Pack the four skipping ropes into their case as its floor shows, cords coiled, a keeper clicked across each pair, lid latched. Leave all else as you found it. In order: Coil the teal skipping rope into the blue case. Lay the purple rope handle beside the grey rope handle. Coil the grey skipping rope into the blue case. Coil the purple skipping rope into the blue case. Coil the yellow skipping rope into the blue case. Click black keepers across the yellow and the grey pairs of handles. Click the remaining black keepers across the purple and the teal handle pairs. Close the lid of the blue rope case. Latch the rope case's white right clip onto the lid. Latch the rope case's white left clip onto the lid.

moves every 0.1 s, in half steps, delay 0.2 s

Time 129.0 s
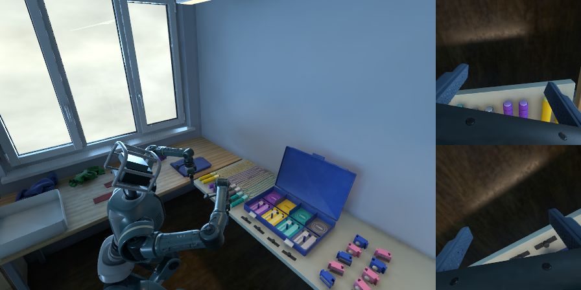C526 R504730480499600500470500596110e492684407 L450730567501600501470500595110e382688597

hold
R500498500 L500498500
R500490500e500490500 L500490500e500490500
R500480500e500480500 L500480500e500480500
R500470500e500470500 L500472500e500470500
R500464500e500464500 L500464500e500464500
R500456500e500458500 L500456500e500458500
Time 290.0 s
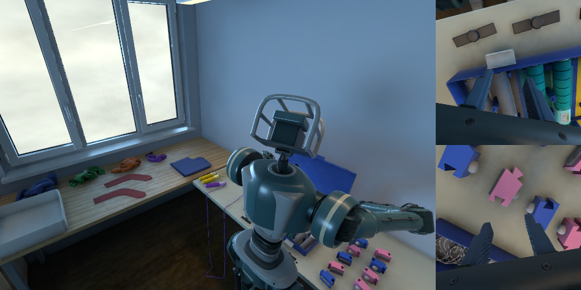C526 R671749456499600500496500400046e672652394 L598752469500600500479500598044e567667531

R519498515500462500500e497498519
R519500515500464498500
R518500513500468498500
R514500512500474500500
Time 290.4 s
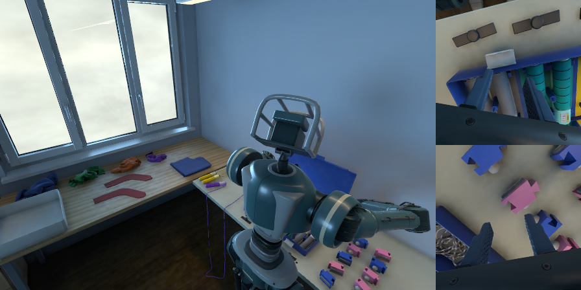C526 R675748459499600500524500403046e672652398 L599752469500600500479500598044e567667531

R507500507500484500500
hold
hold
hold
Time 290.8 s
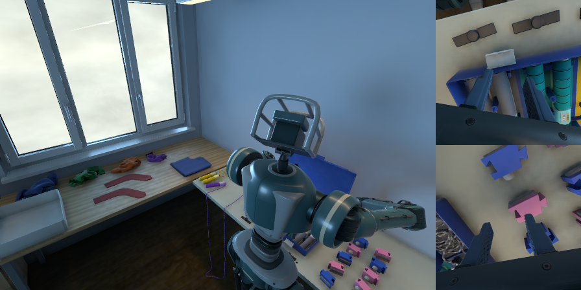C526 R678748461500600500539500408046e671653399 L598752469500600500479500598044e567667531

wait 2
B500502500
B500504500
B499506500
B499508500
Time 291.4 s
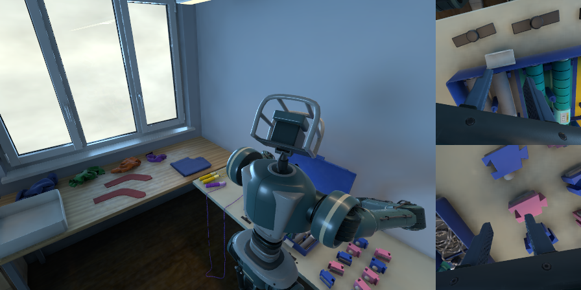C526 R677748462500600500539500408046e671653399 L598752470500600500479500598044e567667531

B500510500
B500512500
L500500502 B500514500
B499516500
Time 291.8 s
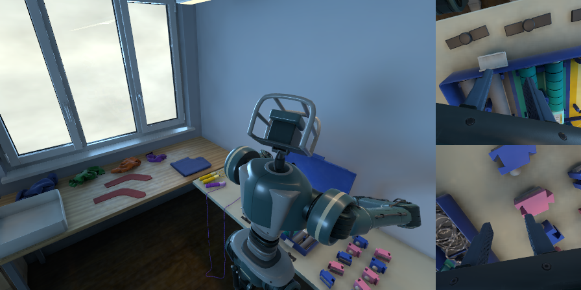C526 R675748465500600500539500408046e668653403 L595752473500600500479500598044e564667534

B499518500
B499520500
B499521500
B499523500
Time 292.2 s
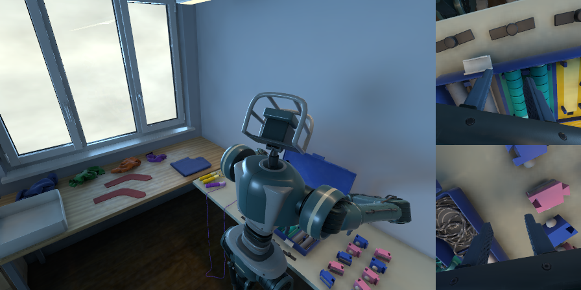C526 R670748471500600500539500408046e663653408 L590752479500600500479500598044e559667540

B499525500
B499526500
B499528500
B499529500
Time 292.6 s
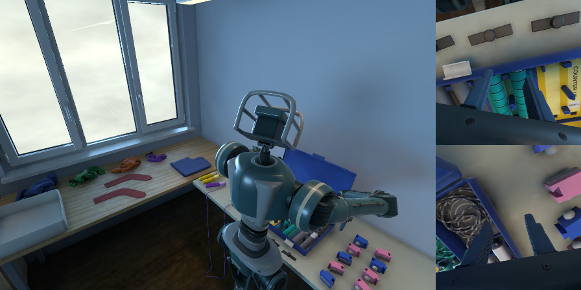C526 R663748479500600500539500408046e656653417 L584752487500600500479500598044e552667548

B499531500
B499532500
B499534500
B499534500
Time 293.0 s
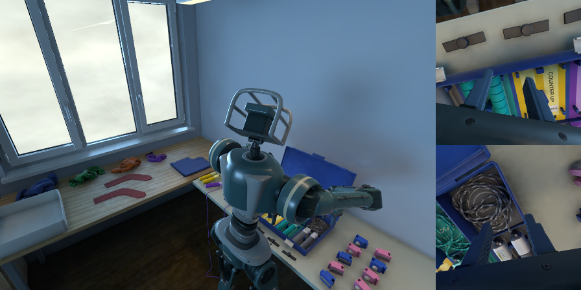C526 R654748489500600500539500408046e648653427 L575752497500600500479500598044e544667559

B499535500
B498536500
B498538500
B499538500
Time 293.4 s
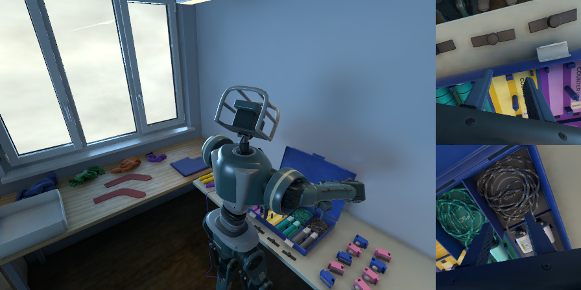C526 R645749501500600500539500408046e638653439 L565752509500600500479500598044e534667570

B499539500
B498539500
B498540500
B499540500
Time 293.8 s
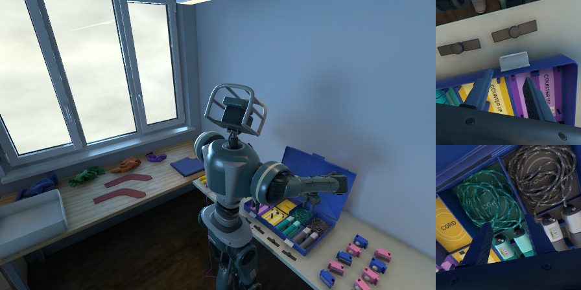C526 R634749514500600500539500408046e627653452 L554752522499600500479500598044e523667583

B499540500
B498540500
B498541501
B498541501
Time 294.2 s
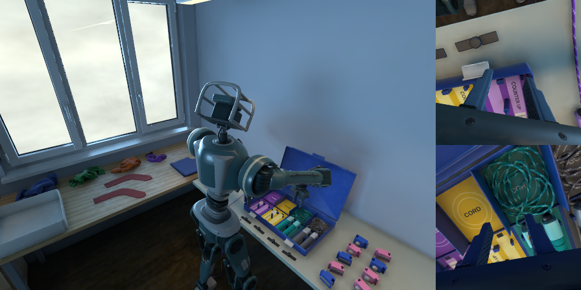C526 R623749527500600500539500408046e616653465 L543752535500600500479500598044e512667597

B499541500
B499540500
B499540500
B498540500
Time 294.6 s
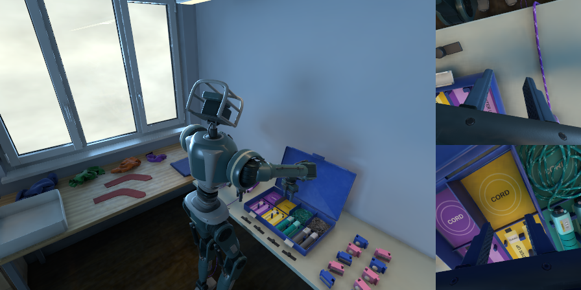C526 R611748541500600500539500408046e604653479 L532752549500600500479500598044e500667611

B498539500
B499538500
B499537500
B499537500
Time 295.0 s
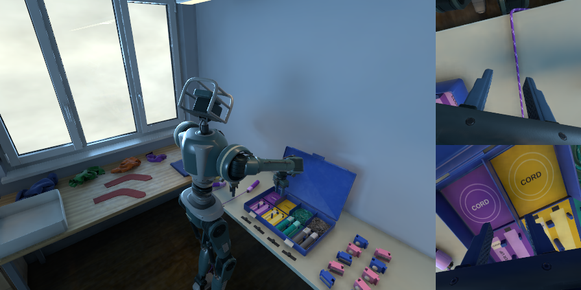C526 R599748556500600500539500408046e593653492 L519752564500600500479500598044e489667624

B498536500
B498535500
B499534500
B499533500
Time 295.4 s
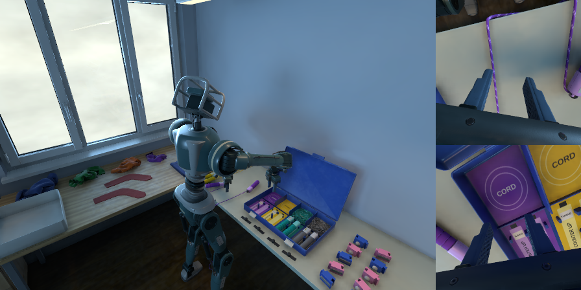C526 R590748566500600500539500408046e583653504 L510752574500600500479500598044e479667636

B499531500
B499530500
B499529500
B499527500
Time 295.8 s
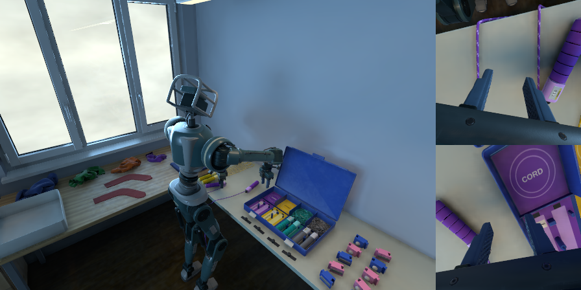C526 R581748577500600500539500408046e574653515 L502752585500600500479500598044e470667647

B499525500
B499524500
B499522500
B499521500
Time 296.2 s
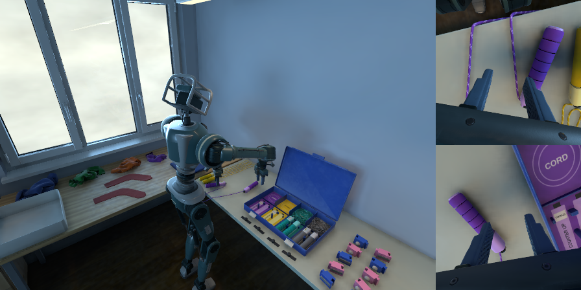C526 R574748586500600500539500408046e567653523 L495752594500600500479500598044e463667655

B499519500
B500517500
B500514500
B500512500
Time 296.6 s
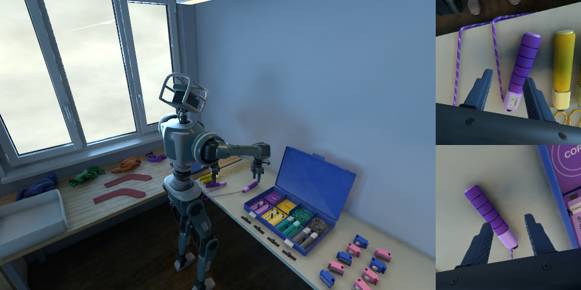C526 R568748592500600500539500408046e562653530 L489752600500600500479500598044e458667662

B499511500
B499509500
B500507500
B500505500
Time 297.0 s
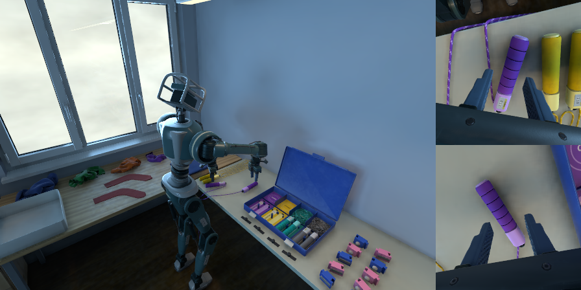C526 R565748596500600500539500408046e559653534 L486752604500600500479500598044e454667665

hold
B500501500
hold
hold
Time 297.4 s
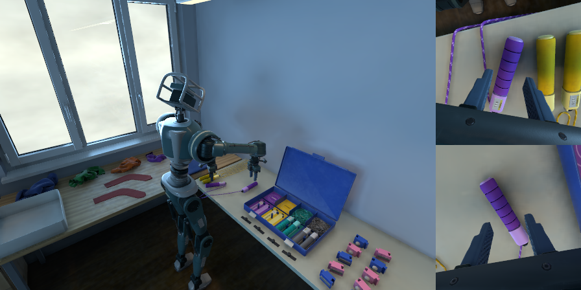C526 R564748597500600500539500408046e558653535 L485752605500600500479500598044e454667666

hold
hold
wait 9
R501516506500490500500
R502534514500478500504
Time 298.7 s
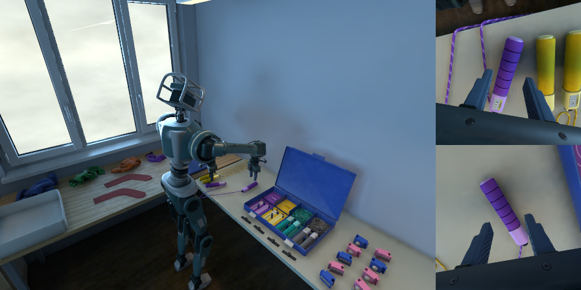C526 R564748597500600500539500408046e558653535 L485752605500600500479500598044e454667666

R501548518500472500500
R501552520500470500500
R501552518500472500500
R502548514502480498500
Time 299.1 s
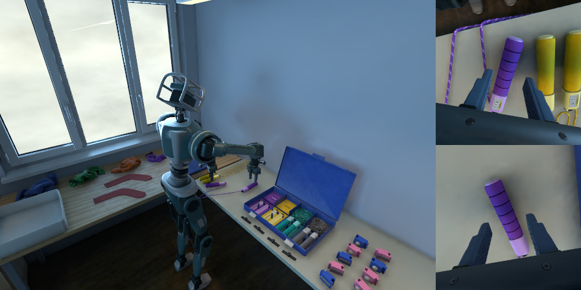C526 R565758600499600499556500417050e554660540 L485752605500600500479500598044e454667666

R501544508502490498500
R500540502500496500496
R500536500
R500532500500500500460
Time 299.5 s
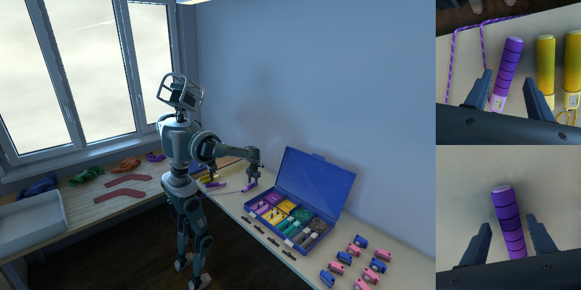C526 R565768602500600500564500423049e550668544 L485752605500600500479500598044e454667666

R500520500500500500460
R500506500502500498462
hold
R500502500500500500500
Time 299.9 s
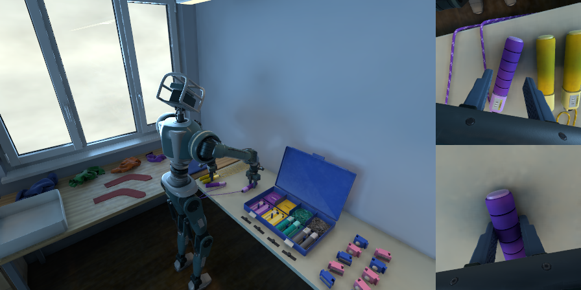C526 R565772602500600500564500423031e548671546 L485752605500600500479500598044e454667666

hold
L500502500
R500500500 L500518500500502500500
R500494500500502500500e504490501 L500536500500504500500
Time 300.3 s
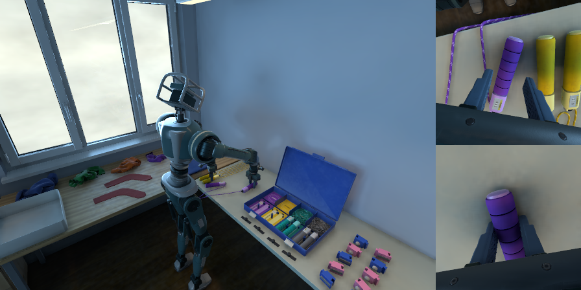C526 R565772602500600500564500423030e548671546 L485752605500600500479500598044e454667666

R495476497500510500500e515474494 L498548498500506500500
R493456493500520500500e526460482 L498550498500506498500
R488442488500530500500 L498548500
R483438484500540502500 L500542500
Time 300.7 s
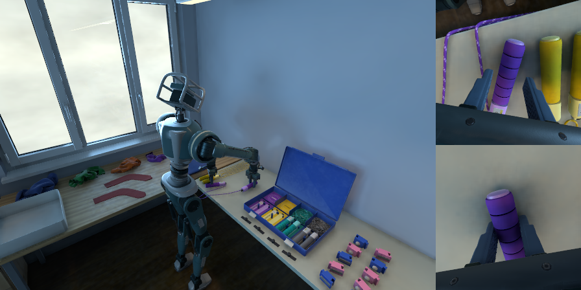C526 R564767601500600500558500419030e551666544 L485762605500600500483500598044e454672664

R481446483500552502500 L500536500
R481460479500560502500 L500530500500500500460
R478468477500564502500e514470476 L500518500500500500460
R480468477498564500500 L500506500500500500460
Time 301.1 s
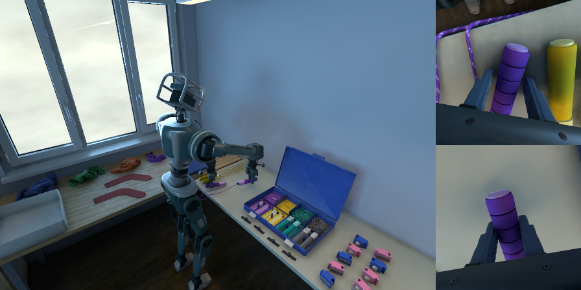C526 R560756598500600500525500403030e556657537 L485770605500600500483500599044e453677662

R478468477498564500500 L500502498500500500464
R478470477500564502500
R478468477500564502500 L500500498
R480468477500566502500e508476474 L500494498
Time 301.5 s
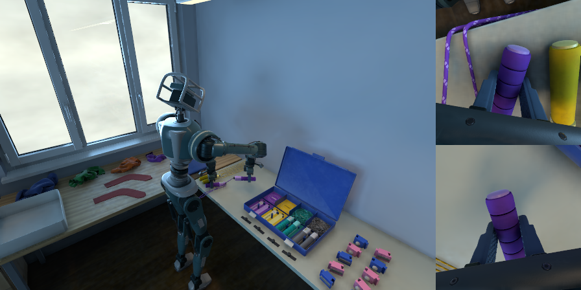C526 R555748592500600500471500404030e559651531 L485770605500600500483500599030e453677661

R478466477502564502500 L502474500
R476464477505564503500 L505452505e504468516
R474462478507564503500 L507428519502502498500e498450529
R477462479509564505500 L505416534501502496500e486440541
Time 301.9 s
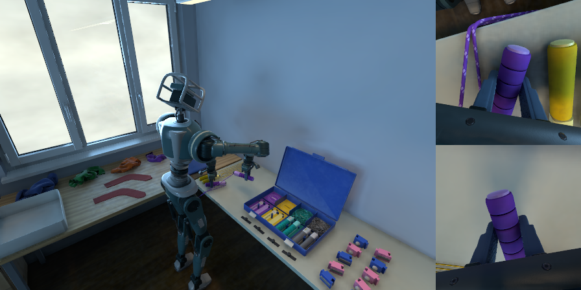C526 R550740587500600503430502428030e561646524 L486763606500600500483500599030e453674663

R475460480511564504500 L504410552501504492500e465432552
R475458480511564504500 L504410566500504490500e452424554
R475458480511564504500 L503410572502504490500
R477460479509564507500 L501410571502506490500
